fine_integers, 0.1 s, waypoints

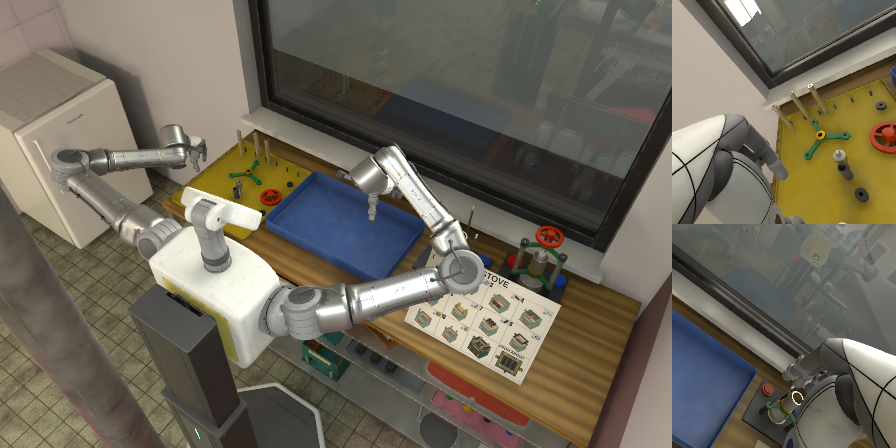R 533 -176 1255, 0 0 -100, 100 0 0, 104, tips 9 -10 133, 25 112 135, 6 113 135, -11 113 131. L 514 581 1054, 0 0 -100, -92 -38 0, 25, tips 14 -22 134, 17 -80 135, 7 -47 81, -11 -44 71. Base. Camera -465 -718 2407, 55 39 -74, 57 -82 -1
53307,-17644,125473,22209,22217,-42,10370,876,-999,13307,2487,11225,13492,649,11268,13534,-1135,11309,13134,51393,58121,105413,26097,-17405,26,2531,1385,-2177,13400,1650,-7965,13530,669,-4692,8051,-1068,-4379,7092,0,0,0

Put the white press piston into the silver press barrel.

53373,-17731,125507,22214,22218,-10,10370,877,-993,13308,2491,11221,13493,655,11266,13535,-1140,11305,13136,51354,58184,102385,26066,-17448,33,2571,1391,-2193,13459,1640,-7934,13537,661,-4722,7994,-1066,-4376,7040,42,53,5
